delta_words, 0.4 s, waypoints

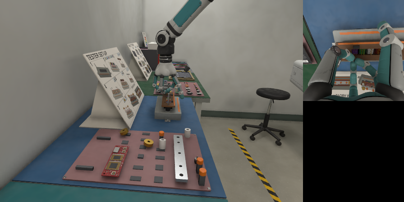R 74 262 892, 4 100 2, -88 5 -48, 6, tips 0 -9 133, 90 -30 144, 7 10 133, -7 10 134, -90 -29 144. Camera 322, 1 32 95, 100 -2 0

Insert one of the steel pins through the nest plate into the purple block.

R down 4 close 6t500504497i500500500m496496496r503497497l499500500
